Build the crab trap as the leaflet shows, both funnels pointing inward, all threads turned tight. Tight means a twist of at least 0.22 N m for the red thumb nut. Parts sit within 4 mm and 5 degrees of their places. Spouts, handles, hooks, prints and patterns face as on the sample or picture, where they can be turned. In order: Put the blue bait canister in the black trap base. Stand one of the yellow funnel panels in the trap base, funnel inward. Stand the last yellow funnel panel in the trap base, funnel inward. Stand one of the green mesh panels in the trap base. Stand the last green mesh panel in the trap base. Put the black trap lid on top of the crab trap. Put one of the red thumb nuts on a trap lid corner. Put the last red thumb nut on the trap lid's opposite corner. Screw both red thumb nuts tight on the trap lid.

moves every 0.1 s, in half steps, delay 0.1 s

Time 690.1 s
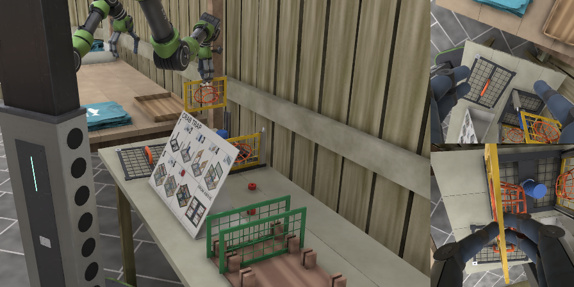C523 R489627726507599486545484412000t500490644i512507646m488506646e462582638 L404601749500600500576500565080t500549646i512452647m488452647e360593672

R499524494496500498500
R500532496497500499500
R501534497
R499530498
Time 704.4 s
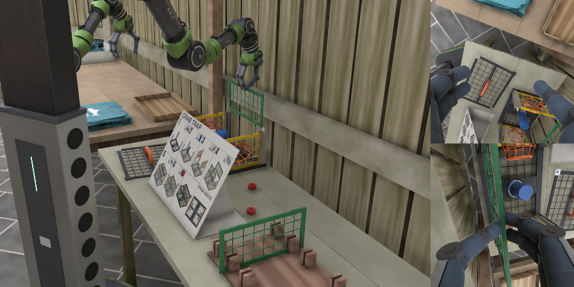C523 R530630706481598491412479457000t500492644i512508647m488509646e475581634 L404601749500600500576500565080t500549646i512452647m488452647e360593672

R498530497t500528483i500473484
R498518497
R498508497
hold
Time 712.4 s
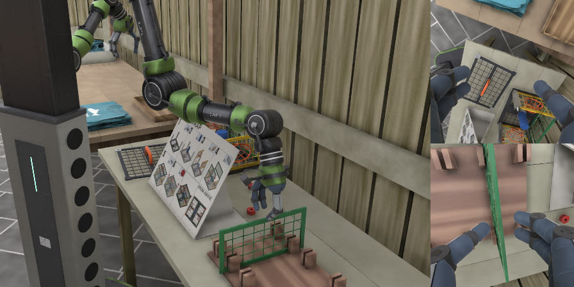C523 R531660516491598519458479588028t500477645i512522647m488522647e462595575 L404601749500600500576500565080t500549646i512452647m488452647e360593672

R498534501t500505500i500494500m500495500
R497534502t500505500i500494500m500495500
R497524499t500505500i500494500m500495500
Rt500505500i500494500m500495500
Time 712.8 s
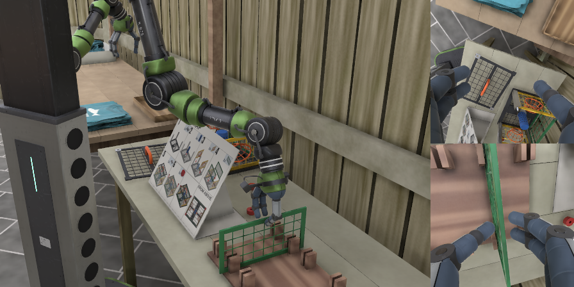C523 R531666516490598519458479588014t500484645i512514647m488515647e462595575 L404601749500600500576500565080t500549646i512452647m488452647e360593672

R497502499t500505500i500494499m500495500
Rt500505500i500494499m500495500
Rt500505500i500494500m500495500
Rt500501500i500499500m500495500
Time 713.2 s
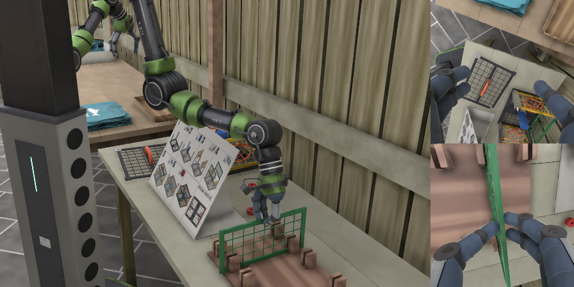C523 R531666516491598519458479588004t500488646i512509647m488510647e462595575 L404601749500600500576500565080t500549646i512452647m488452647e360593672

Rm500497500
Rt500513494i500489495m500491496
Rt500526486i500480490m500482491
Rt500533478i500473485m500475485
Rt500531479
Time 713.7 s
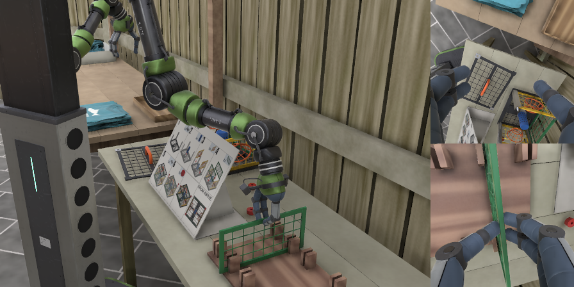C523 R531666516491598519458479588000t500491645i512508647m488508647e462595575 L404601749500600500576500565080t500549646i512452647m488452647e360593672

R498498501t500530480m500475485
Ri500473485
Rt500529481
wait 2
R497484499
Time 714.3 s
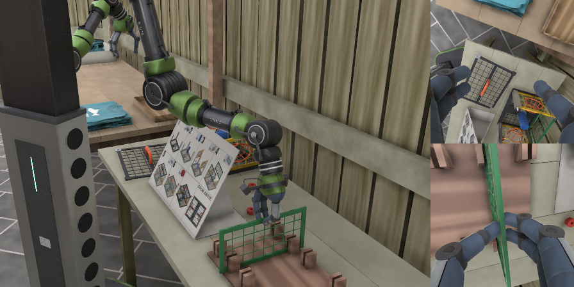C523 R531666516491598519458479588000t500491644i512508647m488508646e462595575 L404601749500600500576500565080t500549646i512452647m488452647e360593672

R497466499
R497438499
R498416501502498499500
R505406511502492499500
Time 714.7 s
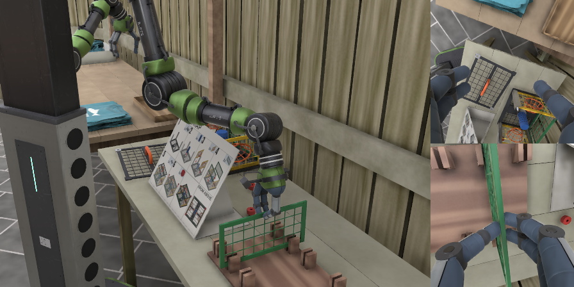C523 R531658516491598519457479588000t500491644i512508647m488508646e461595576 L404601749500600500576500565080t500549646i512452647m488452647e360593672

R513408529500484500500
R524418565500474500500
R533426600500468500500
R533438630501462502500
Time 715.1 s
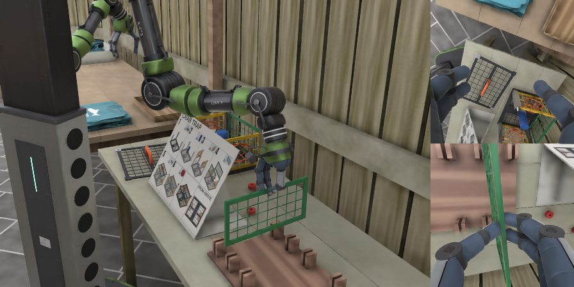C523 R535644526489598517446480582000t500491644i512508647m488508646e460596579 L404601749500600500576500565080t500549646i512452647m488452647e360593672

R528448649501458502500
R520458659501454502500
R513464663500452500500
R504468664502450499500
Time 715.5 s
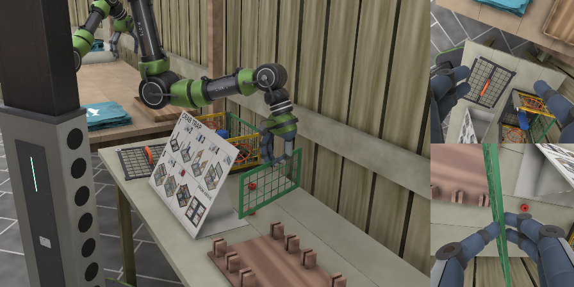C523 R539636552484598513427480566000t500491644i512508647m488508646e456597585 L404601749500600500576500565080t500549646i512452647m488452647e360593672

R498472665502450499500
R492476667503450501500
R489478666502450499500
R482480666502448499500
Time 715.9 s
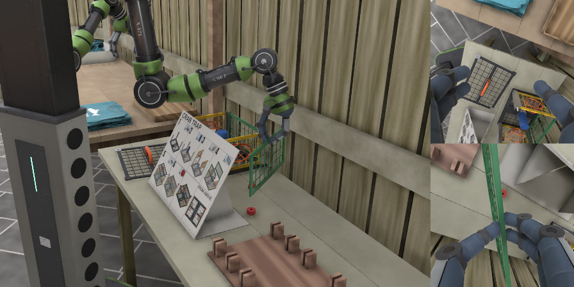C523 R539632581481598507411480541000t500491644i512508647m488508646e451598590 L404601749500600500576500565080t500549646i512452647m488452647e360593672

R475480666502448499500
R467482665503448501500
R462482664503450501500
R456482663503450501500t500529482i500473484m500474485
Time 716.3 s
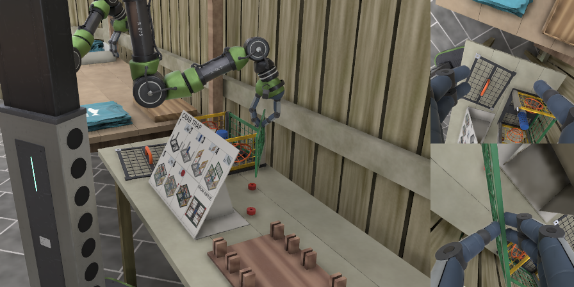C523 R534629609480598501403480512000t500491644i512508647m488508646e448598591 L404601749500600500576500565080t500549646i512452647m488452647e360593672

R453484660502452499500
R445484660503452501500
R439484657503454501500
R430484653503456501500
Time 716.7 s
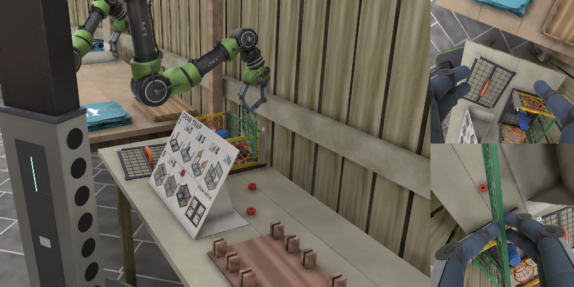C523 R525626636480598495403480484000t500491644i512508646m488508646e450598594 L404601749500600500576500565080t500549646i512452647m488452647e360593672

R420484650503458501500
R412484643503460501500
R402486635503464501500
R392486627503476501500
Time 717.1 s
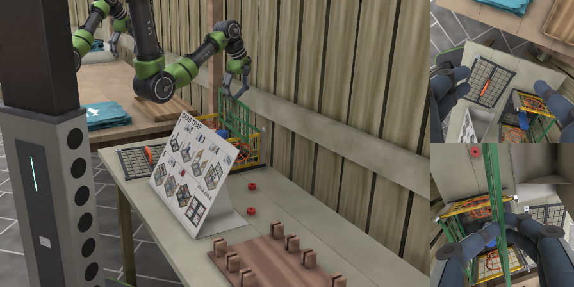C523 R511624661482598491410480461000t500491644i512508646m488508646e451597599 L404601749500600500576500565080t500549646i512452647m488452647e360593672

R382486617503486501500
R378488596
R382492575
R403502545
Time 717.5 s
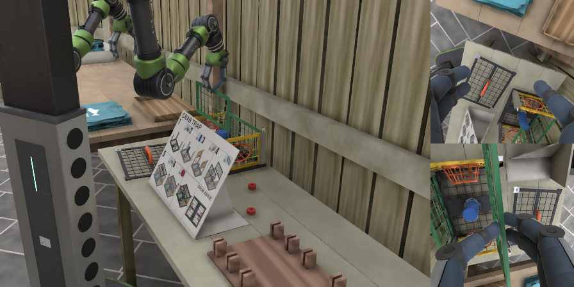C523 R491622679483598490413481455000t500491644i512508646m488508646e450597604 L404602749500600500576500565080t500549646i512452647m488452647e360593672

R430512524
R460522508
R484528500
hold
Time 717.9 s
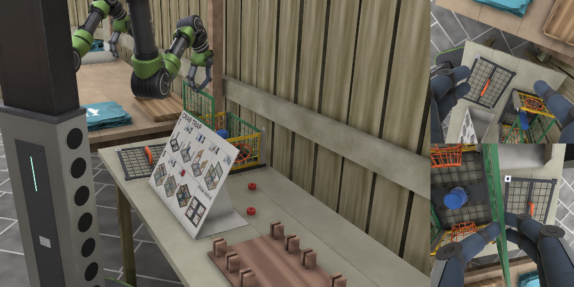C523 R482625682483598491413481455000t500491644i512508646m488508646e448597603 L403601749500600500576500565080t500549646i512452647m488452647e360593672

R499510498501500502500t500528483i500472484m500474484
hold
hold
hold
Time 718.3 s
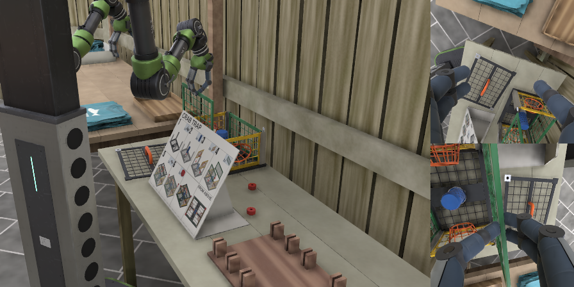C523 R482627682482598491413480455000t500491644i512508646m488508646e448597603 L404601749500600500576500565080t500549646i512452647m488452647e360593672

R501498497
hold
hold
R503498498
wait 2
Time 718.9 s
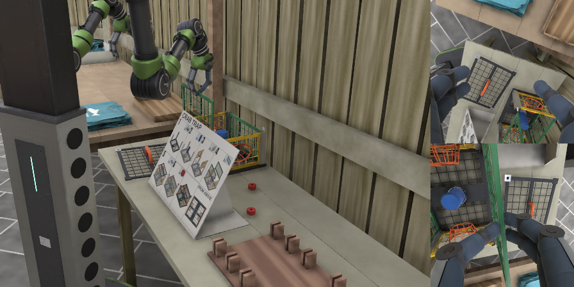C523 R482627682482598491413480455000t500491644i512508646m488508646e448597603 L404601749500600500576500565080t500549646i512452647m488452647e360593672

hold
hold
R498506497499500498500
R497516495498500497500
R497528495
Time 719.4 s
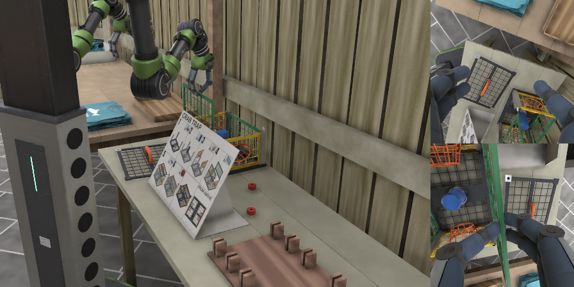C523 R482628682483598490413480455000t500491644i512508646m488508646e448597602 L404601749500600500576500565080t500549646i512452647m488452647e360593672

R497532495
R498532497
R498528497
R499518498
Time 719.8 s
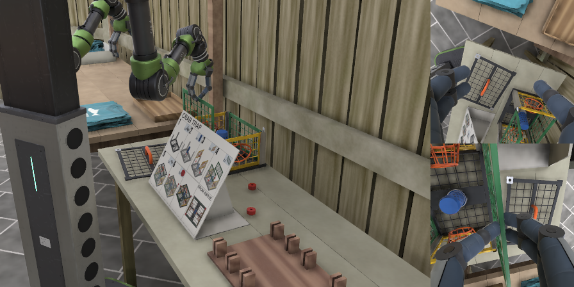C523 R482633682484598490413481455000t500491644i512508646m488508646e447597601 L404601749500600500576500565080t500549646i512452647m488452647e360593672

hold
hold
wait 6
R498508497
R498524497
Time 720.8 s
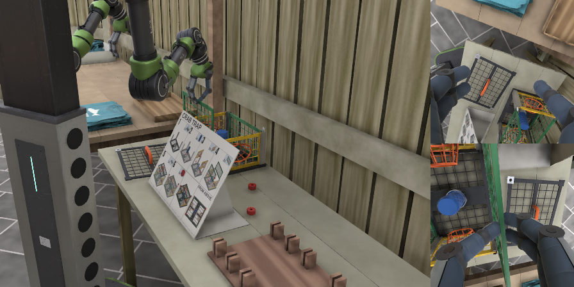C523 R482635682484598490413481455000t500491644i512508646m488508646e447597600 L404601749500600500576500565080t500549646i512452647m488452647e360593672

R498548497
R499566498498500501500
R499580498
R499586498
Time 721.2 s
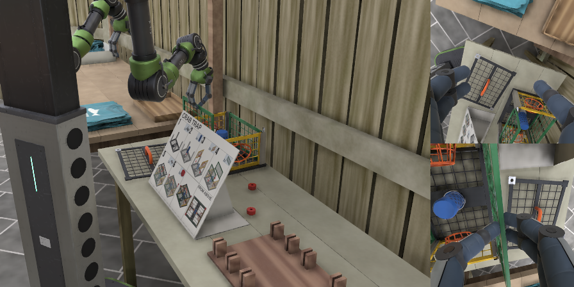C523 R482643682483598489413480456000t500491644i512508646m488508646e447597599 L404601749500600500576500565080t500549646i512452647m488452647e360593672

R501588497
R501586497
R501572497
R499556498t500527484i500472483m500474484
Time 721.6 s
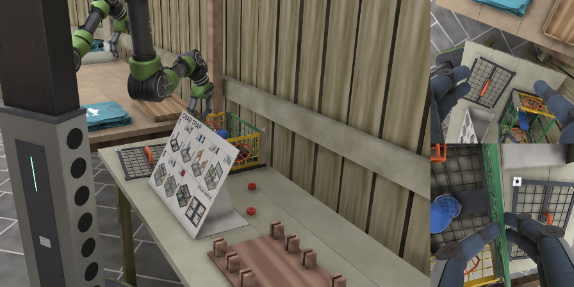C523 R482659682483598489413480456000t500491644i512508646m488508646e447598599 L404601749500600500576500565080t500549646i512452647m488452647e360593672

R499538498
R499526498
R498514497
R499504498
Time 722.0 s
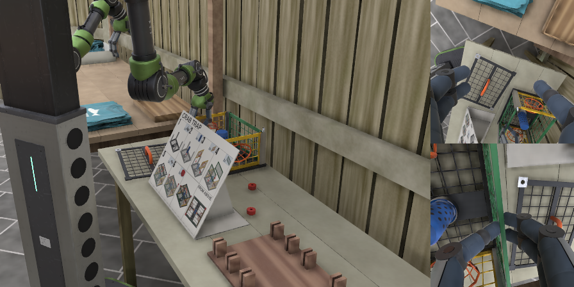C523 R482666682483598489413480456000t500491644i512507646m488507646e447597599 L404601749500600500576500565080t500549646i512452647m488452647e360593672

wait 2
Rt500521489i500478488m500480489
Rt500508497i500492497m500493497
Rt500499500i500501500m500501500
Rt500498500i500502500m500502500
Rt500497500i500503500m500503500
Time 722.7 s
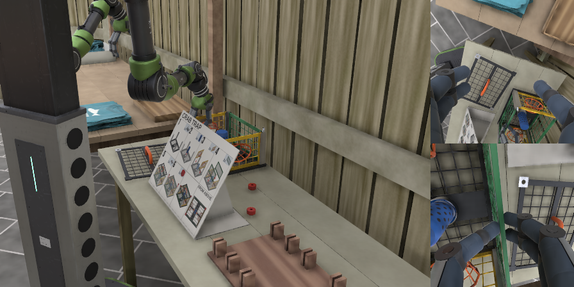C523 R482666682483598489413480456004t500489645i512510647m488510647e447597599 L404601749500600500576500565080t500549646i512452647m488452647e360593672

Rt500496500i500504500m500503500
Rt500490500i500511500m500510500
R501496497t500497500i500504500m500503500
R499486498t500491500i500509500m500510500
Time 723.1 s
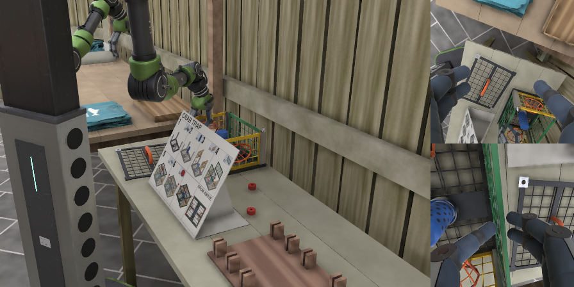C523 R482666682483598489413480456018t500482645i512517647m488516646e447598599 L404601749500600500576500565080t500549646i512452647m488452647e360593672

R499472498t500490501i500511500m500511500
R493458500
R483448503502502499500t500494500
R456454513502504499500m500503500
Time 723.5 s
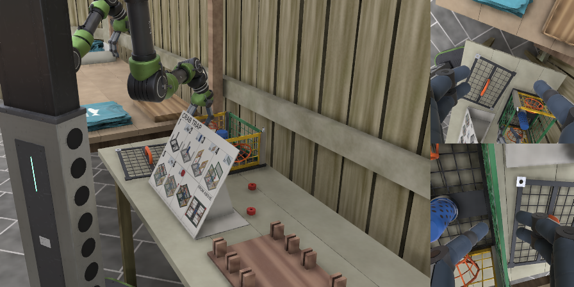C523 R481660682483598490412480456037t500472646i512527647m488526647e446598598 L404601749500600500576500565080t500549646i512452647m488452647e360593672

R426466524502506496500
R388492531503508493500
R361514533505512492500
R345536527506514491500
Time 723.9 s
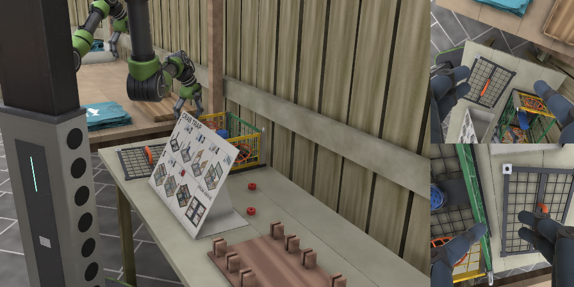C523 R465657687486599492410484460039t500471645i512528647m488527647e445598598 L404601749500600500576500565080t500549646i512452647m488452647e360593672

R340548518506514491500
R350562507505512492500
R363574499505512492500
R401582495504510495500
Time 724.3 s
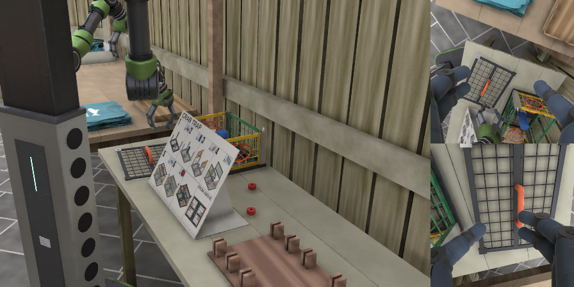C523 R439667689492600496406491466039t500471645i512528647m488527647e441597601 L403601749500600500576500565080t500549646i512452647m488452647e360593672

R436586495
R469576495502504499500
R488560496
R496536498
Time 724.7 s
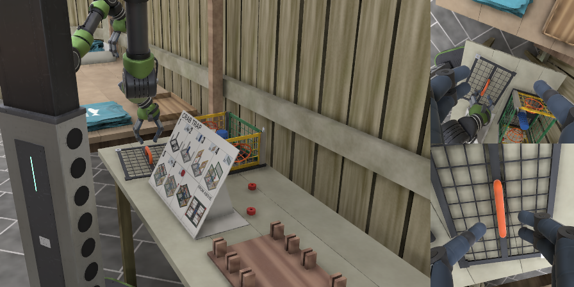C523 R430681689493600497405493469039t500471645i512528647m488527647e439597606 L403601749500600500576500565080t500549646i512452647m488452647e360593672

hold
hold
hold
R501508497t500502500i500497500m500498500
R502522496t500505500i500494500m500495500
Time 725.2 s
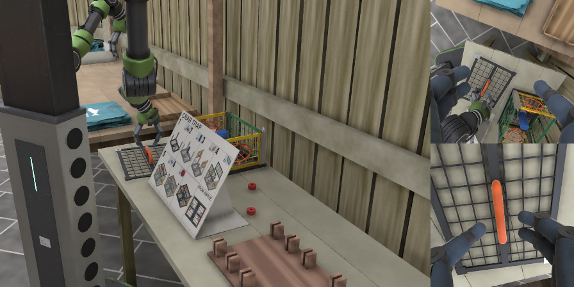C523 R430683689493600497405493470039t500471645i512528647m488527647e439596607 L403601749500600500576500565080t500549646i512452647m488452647e360593672

R502540496
R502554496502500499500t500505500i500494500m500495500
R502552496t500505500i500494500m500495500
R501540497i500494500m500495500
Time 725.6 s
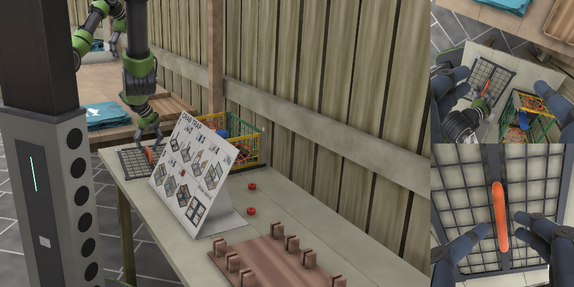C523 R431690689493600498405493470028t500477645i512521647m488522647e438596610 L403601749500600500576500565080t500549646i512452647m488452647e360593672

R501522497t500504500i500494500m500495500
Rt500504500i500494500m500495500
Rt500504500i500494500m500495500
Rt500504500i500494500m500495500
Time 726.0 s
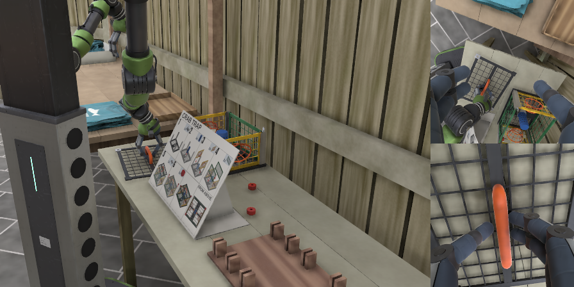C523 R431694689494600498405493469016t500482645i512514647m488516647e438595612 L403601749500600500576500565080t500549646i512452647m488452647e360593672

Rt500504500i500494500m500495500
Rt500504500i500494499m500495500
Rt500504500i500494499m500495500
Rt500504500i500496500m500495500
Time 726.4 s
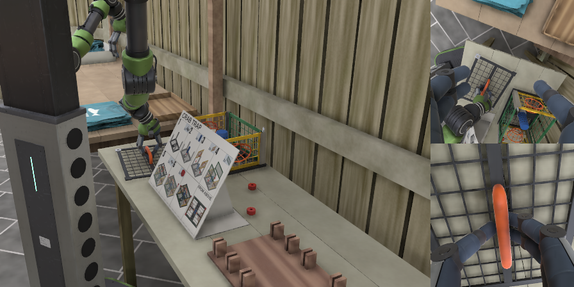C523 R431694689494600498405493469006t500487645i512507647m488511647e438595612 L403601749500600500576500565080t500549646i512452647m488452647e360593672

Rt500504500m500495500
Rt500504500m500495500
Rt500505500m500497500
Rt500501500i500499500
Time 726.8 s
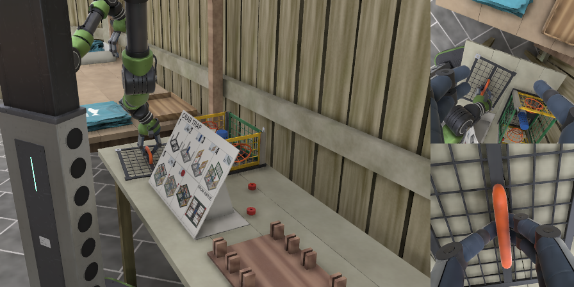C523 R431694689494600498405493469000t500491645i512505647m488505647e438595612 L403601749500600500576500565080t500549646i512452647m488452647e360593672

Rt500508496i500493497m500493497
Rt500518490i500484492m500484492
Rt500528481i500477486m500477486
R500496500t500528481i500475485m500476486
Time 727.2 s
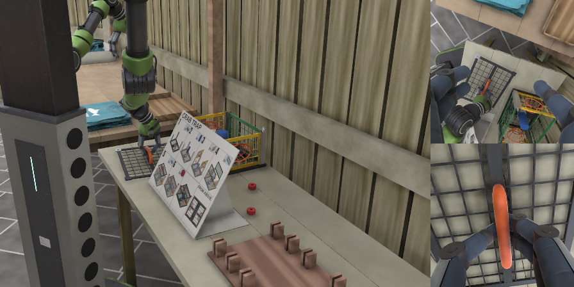C523 R431695689493600498405493469000t500496643i512501646m488501645e438595612 L403601749500600500576500565080t500549646i512452647m488452647e360593672

R500484500t500526482m500478486
R500464500t500524483
R500432500
R501400502
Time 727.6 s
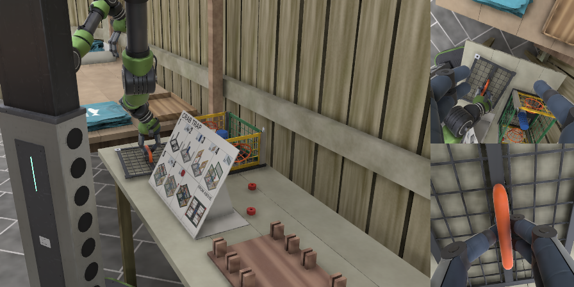C523 R431692689494600498405493469000t500499642i512499645m488500645e438596609 L403602749500600500576500565080t500549646i512452647m488452647e360593672

R504364510
R507344519
R517338536
R530344549
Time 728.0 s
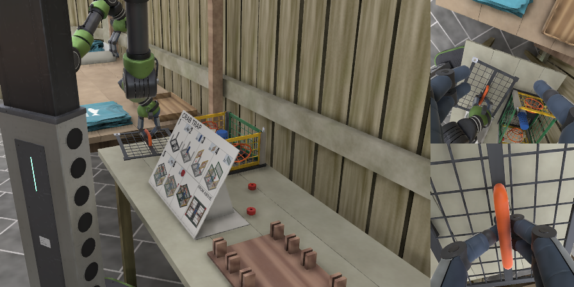C523 R432669691494600498405493469000t500499642i512499644m488499644e440597605 L403601749500600500576500565080t500549646i512452647m488452647e360593672

R549364564
R569386570500498500500
R598414572500496500500
R623438568500492500500t500523484
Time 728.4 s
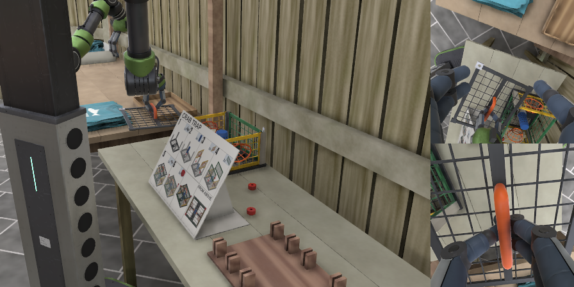C523 R440647702493600498405493469000t500499642i512499644m488499644e440595614 L403602749500600500576500565080t500549646i512452647m488452647e360593672

R644462555502486499500
R657478538501480497500
R665492516501480497500
R667498497501484497500
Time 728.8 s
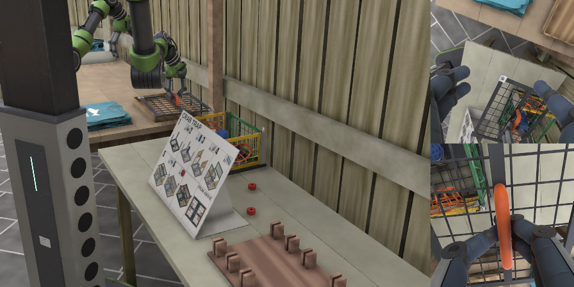C523 R465641712493600497408493461000t500499642i512499644m488499644e447593621 L404602749500600500576500565080t500549646i512452647m488452647e360593672

R665504472502490499500
R658506452
R640512431
R616514417
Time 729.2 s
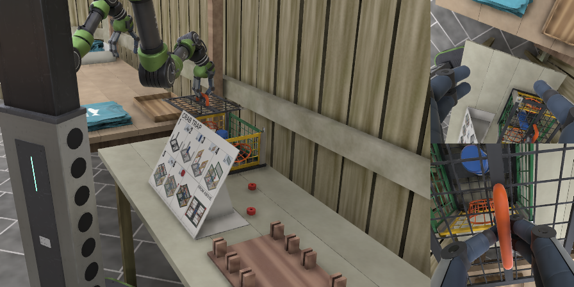C523 R493642708494600497411493455000t500499642i512498644m488499644e454593619 L404602749500600500576500565080t500549646i512452647m488452647e360593672

R579520421
R545524435501500497500
R518528461
R505530481
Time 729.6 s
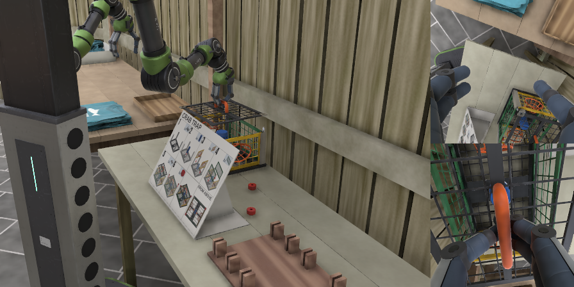C523 R507646695494600498411494455000t500499642i512498644m488499644e454595611 L404601749500600500576500565080t500549646i512452647m488452647e360593672

R500522496
hold
hold
hold
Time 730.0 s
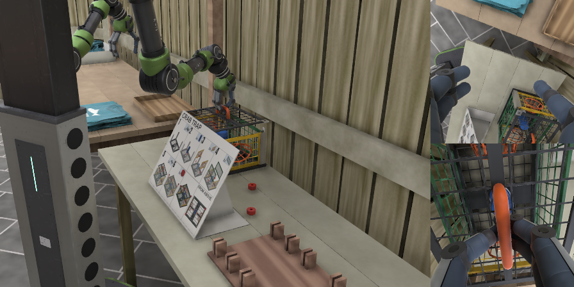C523 R507650694495600497411494455000t500499642i512498644m488499644e454595611 L404602749500600500576500565080t500549646i512452647m488452647e360593672

R498496497
hold
hold
R498498497503500501500
